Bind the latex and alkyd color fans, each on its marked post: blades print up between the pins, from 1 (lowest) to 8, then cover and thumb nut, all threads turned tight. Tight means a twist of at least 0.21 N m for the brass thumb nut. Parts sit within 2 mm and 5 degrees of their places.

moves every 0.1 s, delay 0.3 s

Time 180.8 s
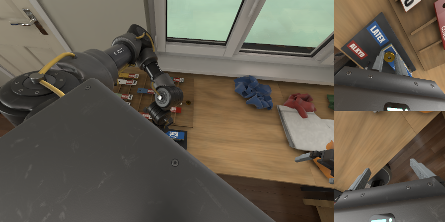C560 R642644266500600500577500436110e646550211 L492668314499600500587500550029e471578367 E540560

L501500499500549500500
L501500499500526500500
hold
hold
hold
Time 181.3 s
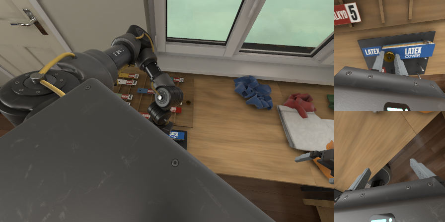C560 R642644266500600500577500436110e646550211 L492669314500600500590500456029e470579367 E540560

L501500499500499500510
hold
hold
hold
L500500500500487500500
L499500500500463500500
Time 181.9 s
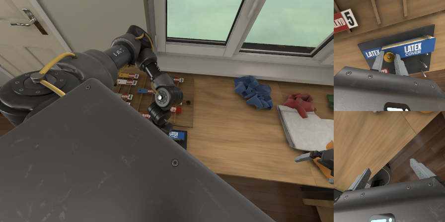C560 R642644266500600500577500436110e646550211 L492669314500600500583500444030e470579367 E540560

L499500500500445500500e500498501
L500500500500438500500
L501499500500439500500
L500500500500438500500e500499501
L499500500500438500500
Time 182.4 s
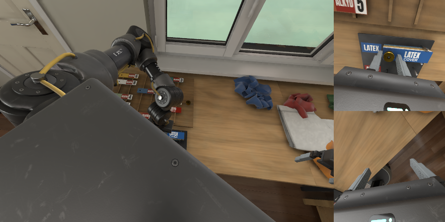C560 R642644266500600500577500436110e646550211 L492669314500600500597500475039e470579367 E540560

L500500500500438500500
L500499500500438500500
L500500500500438500500e502498499
L500500500501438500500
L500500500501438500500
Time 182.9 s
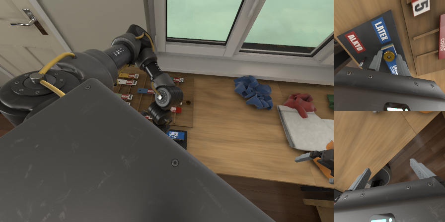C560 R642644266500600500577500436110e646550211 L492669314500600500557500582039e470578367 E540560

L500500499500438500500
L500500500500438500500e500499500
L500500500500439500500
L500500500500438500500
L499500500500438500500e502499499
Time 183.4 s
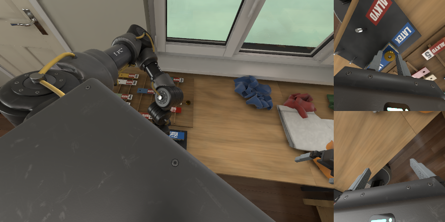C560 R642644266500600500577500436110e646550211 L492669314500600500452500588039e470578367 E540560

L500500500500439500500
L500500500500439500500
L500500499500438500500
L500500500500438500500e502498500
L500500500500438500500
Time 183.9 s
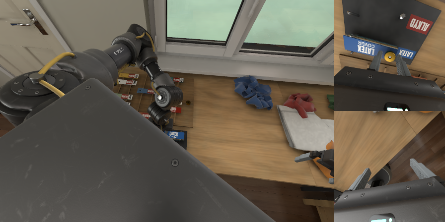C560 R642644266500600500577500436110e646550211 L492669314500600500400500496039e471578368 E540560

L500500500500437500500
L500500499500437500500
L500499500500437500500e502498500
L500499500500438500500
L500500500500452500480
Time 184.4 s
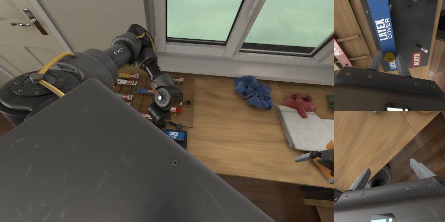C560 R642644266500600500577500436110e646550211 L492669314500600500458500409039e471578367 E540560

L499500500500475500500
L499500500
hold
L500500499499514500500
L500500499499537500500e500498501
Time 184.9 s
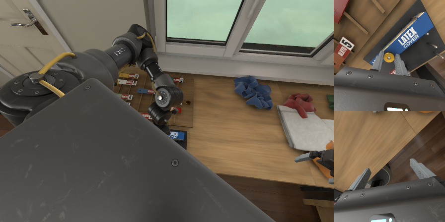C560 R642644266500600500577500436110e646550211 L492669314500600501544501410030e471578367 E540560

L500500499500555500500
L500500499500561500500
L500500500500561500500
L500500500500562500500
L500500501500562500500e499498500
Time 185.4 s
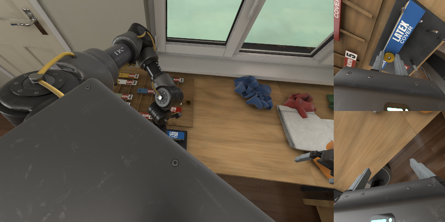C560 R642644266500600500577500436110e646550211 L492669314500600500502500400029e472577368 E540560

L500500501500562500500
L500500501500563500500
L500500502500562500500
L501500502500562500500e502499499
L501500502501562500500
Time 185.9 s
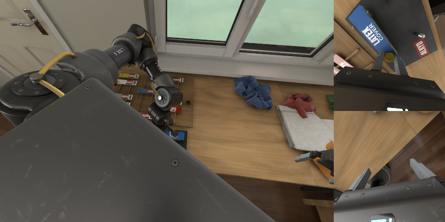C560 R642644266500600500577500436110e646550211 L492669314500600500417500444029e471578368 E540560

L502500502501562500500
L502500502501563500500
L502500501500562499500e500498500
L503500501500562499500
L503500501500563499500
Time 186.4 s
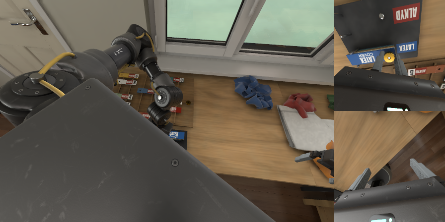C560 R642644266500600500577500436110e646550211 L491669314500600500419500558029e471578368 E540560

L503500500500562499500
L503500500500562499500
L503500500500562499500e500499500
L503500499499562499500
L503500499499562500500
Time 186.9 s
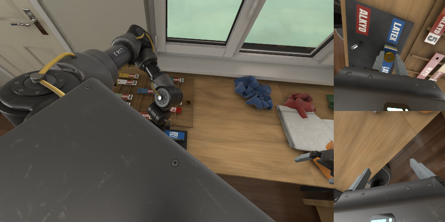C560 R643644266500600500577500436110e646550211 L491669314499600500505500600029e471579367 E540560

L503500498499562500500
L503500498499562500500
L502500498499563500500e501500500
L502500498499561500500
L501500498500549500500
